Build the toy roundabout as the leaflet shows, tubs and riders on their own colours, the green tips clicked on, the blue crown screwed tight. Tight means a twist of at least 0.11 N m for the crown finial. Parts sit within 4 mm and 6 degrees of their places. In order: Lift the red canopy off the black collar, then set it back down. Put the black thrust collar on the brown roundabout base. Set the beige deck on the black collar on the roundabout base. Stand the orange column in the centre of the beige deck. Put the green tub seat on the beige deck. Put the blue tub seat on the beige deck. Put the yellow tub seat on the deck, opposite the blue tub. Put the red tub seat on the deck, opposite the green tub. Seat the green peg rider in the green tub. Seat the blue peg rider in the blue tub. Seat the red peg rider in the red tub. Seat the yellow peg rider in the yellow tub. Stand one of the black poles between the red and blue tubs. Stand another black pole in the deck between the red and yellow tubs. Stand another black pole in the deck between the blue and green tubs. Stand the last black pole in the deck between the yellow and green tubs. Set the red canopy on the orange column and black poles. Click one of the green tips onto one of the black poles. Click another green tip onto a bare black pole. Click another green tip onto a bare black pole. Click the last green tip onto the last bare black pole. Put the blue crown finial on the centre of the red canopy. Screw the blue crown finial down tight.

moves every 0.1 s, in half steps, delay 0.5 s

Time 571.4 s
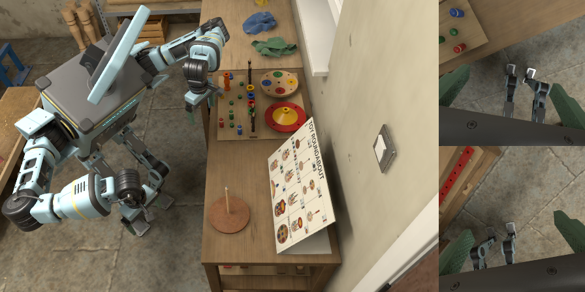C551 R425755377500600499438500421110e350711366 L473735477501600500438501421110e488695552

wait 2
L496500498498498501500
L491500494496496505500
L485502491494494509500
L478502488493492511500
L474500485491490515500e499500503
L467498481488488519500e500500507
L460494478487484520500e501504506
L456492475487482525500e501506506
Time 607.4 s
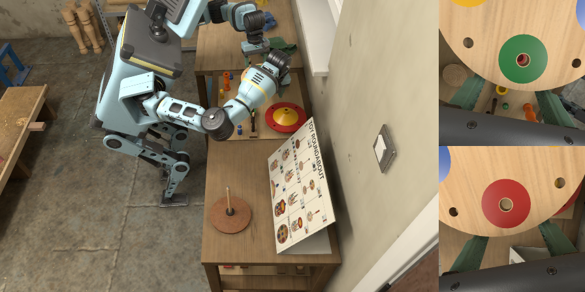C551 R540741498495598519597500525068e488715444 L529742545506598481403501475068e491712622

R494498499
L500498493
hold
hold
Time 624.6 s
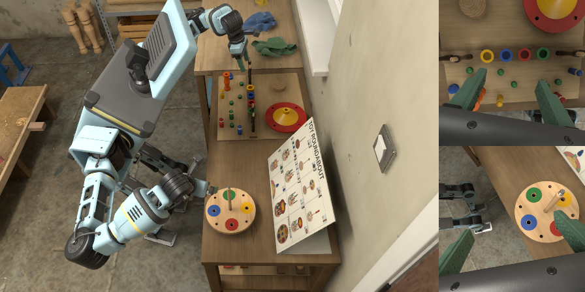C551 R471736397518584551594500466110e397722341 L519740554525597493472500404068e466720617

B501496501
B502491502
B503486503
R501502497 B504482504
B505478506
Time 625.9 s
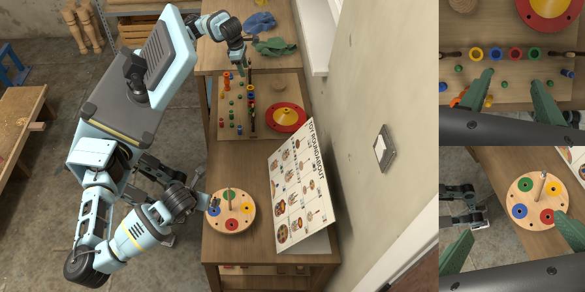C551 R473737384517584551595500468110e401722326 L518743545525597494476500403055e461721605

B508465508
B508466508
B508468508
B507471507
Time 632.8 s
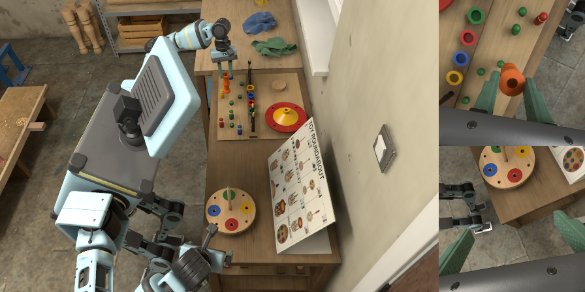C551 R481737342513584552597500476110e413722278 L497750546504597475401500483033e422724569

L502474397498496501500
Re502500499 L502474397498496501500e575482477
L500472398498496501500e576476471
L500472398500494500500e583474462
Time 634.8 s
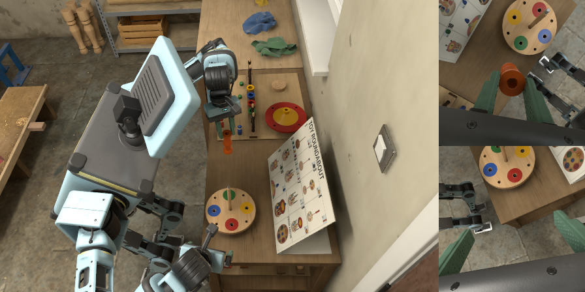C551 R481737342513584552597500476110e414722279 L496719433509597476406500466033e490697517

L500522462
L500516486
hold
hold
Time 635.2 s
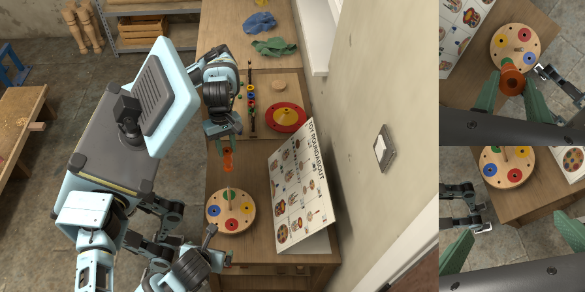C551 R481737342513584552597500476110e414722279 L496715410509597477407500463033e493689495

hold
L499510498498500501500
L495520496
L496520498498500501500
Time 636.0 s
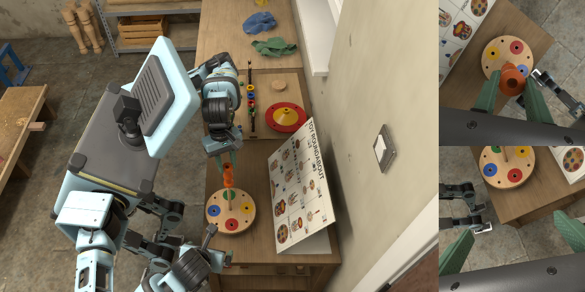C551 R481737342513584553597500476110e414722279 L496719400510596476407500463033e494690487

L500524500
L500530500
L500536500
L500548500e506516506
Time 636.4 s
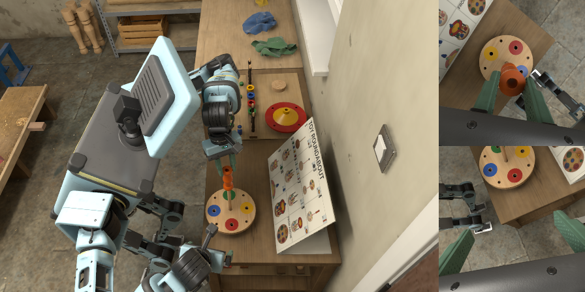C551 R481737342513584553597500476110e413722279 L495723399510596475407499463033e495692487

L500560500
L501566502
L501566502
L500564500
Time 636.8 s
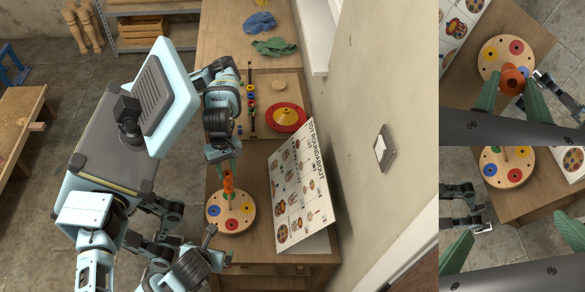C551 R481737342513584553597500476110e413722279 L496729399509596475407499463033e496695488

L500564500
L500562500e506524501
L500556500
L500542500
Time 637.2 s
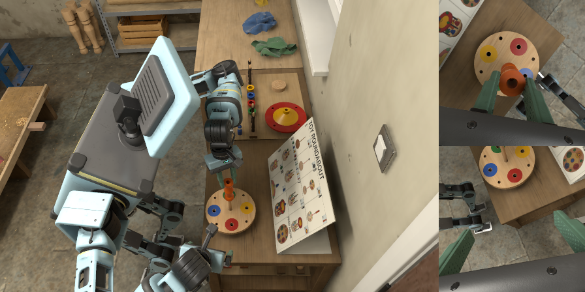C551 R481737342513584553597500476110e413722279 L496742399509596475407499463033e498701489

L500530500
L500522500
L500518500
L500510500
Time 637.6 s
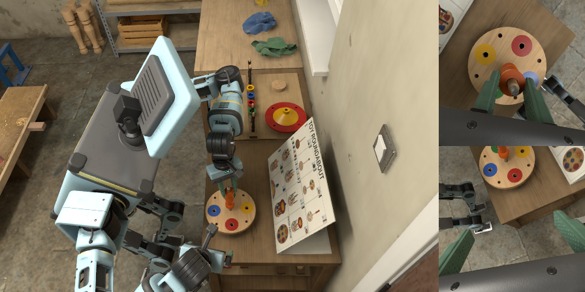C551 R481737342513584553597500476110e413722279 L496756399510596475407500463033e500708490

hold
L500502500
hold
L500502500501500502521
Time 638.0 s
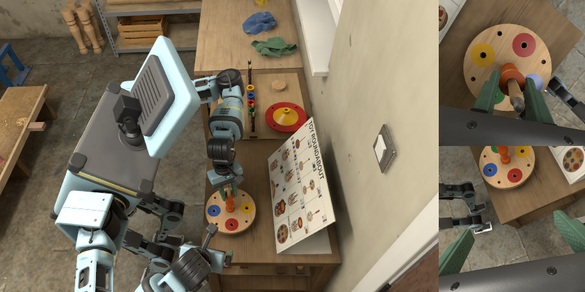C551 R481737342513584553597500476110e413722279 L496763399510596475407500463033e501712490

hold
L500500500
hold
L500496500
L500480500
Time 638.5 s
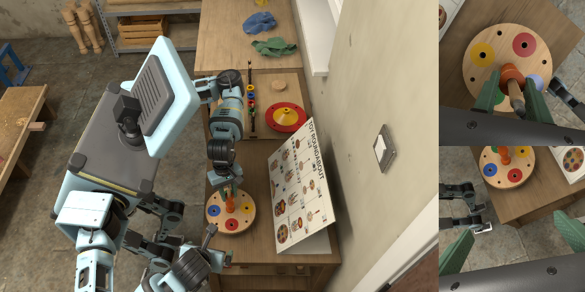C551 R481737342513584553597500476110e413722279 L496764399510596475407500463035e501712490

L500464504
L501460525
L503462550
L504474578500502500500e486488575
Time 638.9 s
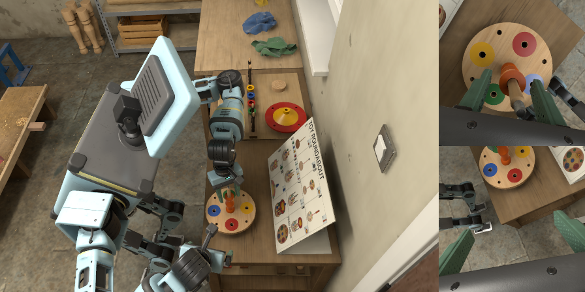C551 R481737342513584553597500476110e413722279 L496764399509597475407499463054e501713490

L504486597503504501500e480496593
L504496604503506501500e474508601
L505500606503506501500e467514598
L504504608504506502500e459514596
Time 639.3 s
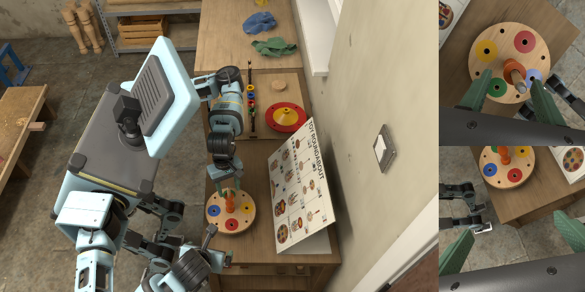C551 R481737342513584553597500476110e413722279 L496757403509596475407499463054e500710492

L503506607504506502500
L505506606503506501500
L505506606504506500500
L505506606506506501500
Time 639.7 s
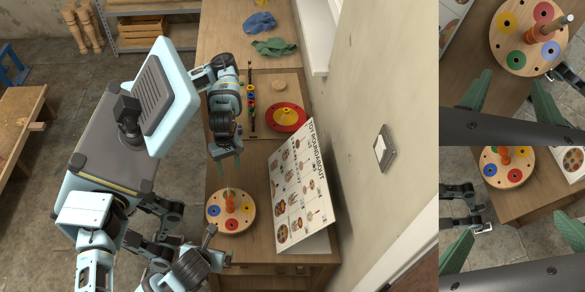C551 R481737342513584553597500476110e413722279 L497754424508597476406499466054e496709512

L504506604504506502500e427514576
L506506605503506501500
L506506605504506500500
L509506605506506501500
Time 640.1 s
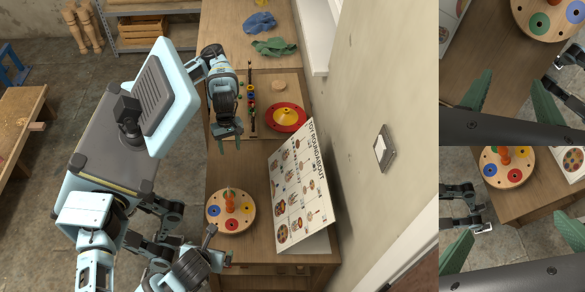C551 R481737342513584553597500476110e414723279 L498755448507597477405500470054e486713534

L514504605504506502500
L520506603503506501500
L526506602504504500500
L535504598504504500500
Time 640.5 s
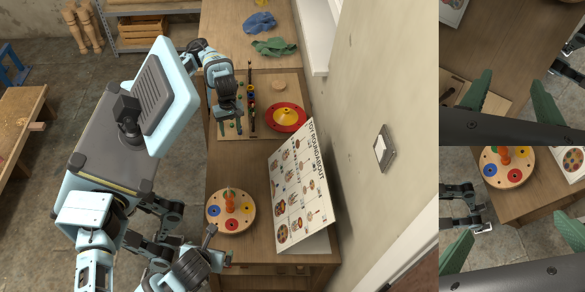C551 R481737342513584553597500476110e413722278 L500756471505598480403500475054e470717551

L545504595503506501500
L555508588503506501500
L563516581504506500500
L562534572504506500500
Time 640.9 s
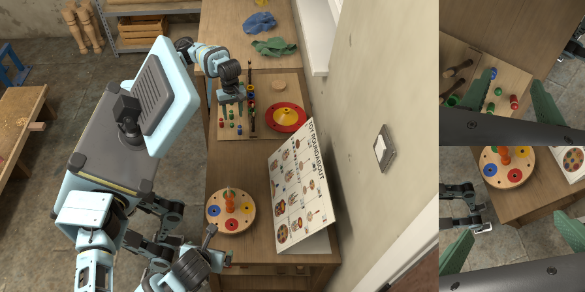C551 R481737342513584553597500476110e413722278 L503757492504598481402500479054e454722561

L555556562504506500500
L539576544
L526584526502502499500e506508499
L515572512502502499500
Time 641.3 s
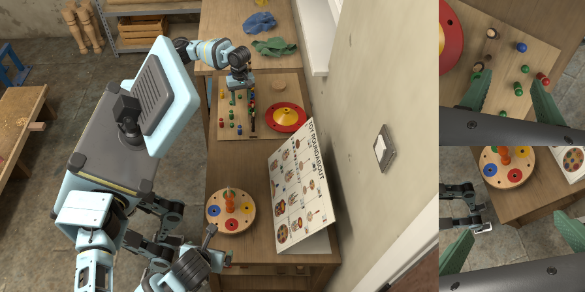C551 R481737342513584553597500476110e413722278 L514759515503599483401500483054e448723564

L507550503
L502528499
hold
hold
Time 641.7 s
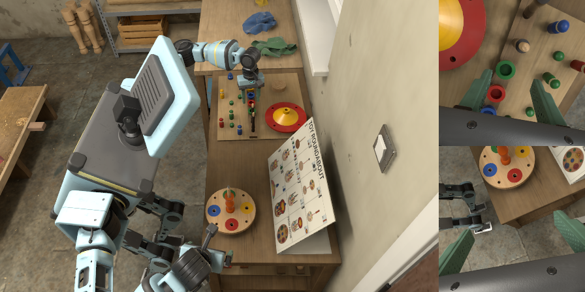C551 R481737342513584552597500475110e413722278 L524770527501599485401499487054e451725562

L500500500
L500504500
L498520501
L497536499
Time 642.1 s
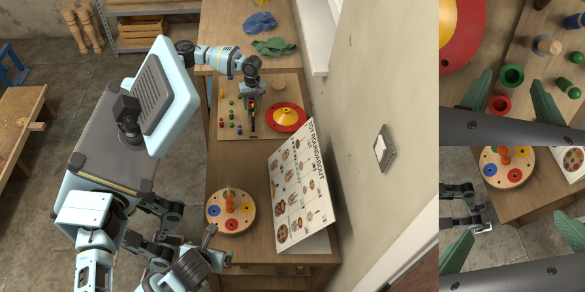C551 R481737342513584552597500476110e413722278 L526782528501599486401500488054e452726562

L497538499
L500528500
L500516500
hold
hold
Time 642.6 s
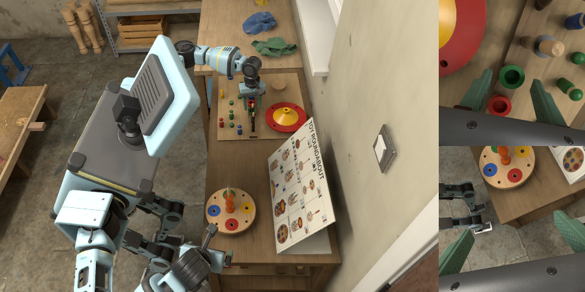C551 R481737342513584553597500476110e413722279 L526783528502599486401500488054e452727562

L500498500500500500460
L500498500500500500460
L500500500500500500460
L500500500500500500463
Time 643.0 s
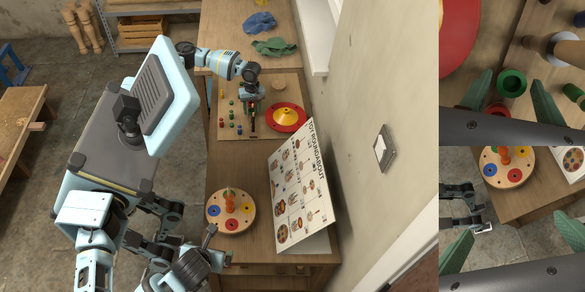C551 R481737342513584553597500476110e413722279 L525790528502599486401500488054e452728562

hold
hold
L500480500
L500458500
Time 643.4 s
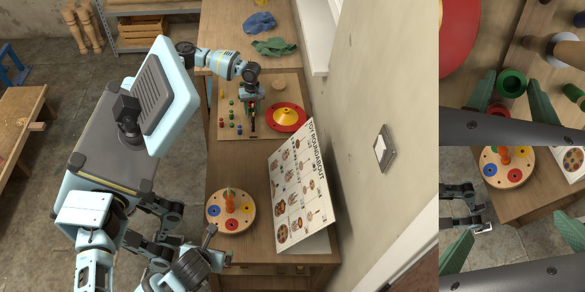C551 R481737342513584553597500476110e413722279 L525790528502599486401500488038e452728562

L500434500
L501416497
L498402489
L494400475
L487408454
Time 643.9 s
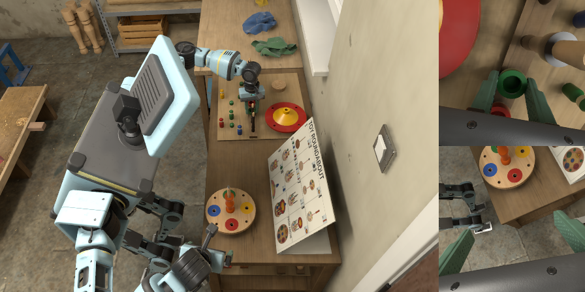C551 R481737342513584552597500476110e413722278 L525788528502599486401500488037e451728562

L483424435
L478448415
L476472402
L473494397
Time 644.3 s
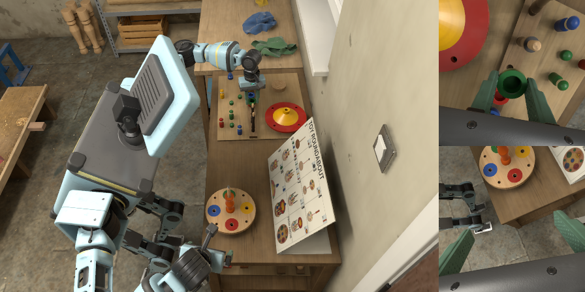C551 R481737342513584552597500476110e413722278 L525770527502599486401500487037e452725562

L472508395
L473514397500500500500
L475516395
L475516395
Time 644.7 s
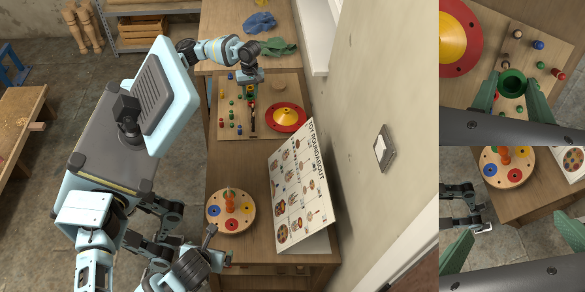C551 R481737342513584552597500476110e413722278 L522754516502599486401500487037e457722560

L472516395
L472518395
L473518397e550450448
L473516397e548444441
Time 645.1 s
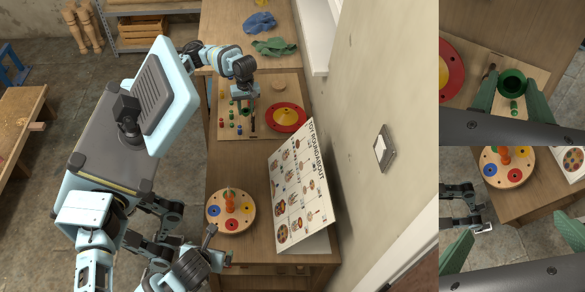C551 R481737342513584552597500476110e413722278 L515754490502599486401500487037e466722554

L473512397e553472429
L475516395e555492418
L476518397e549492413
L474524398
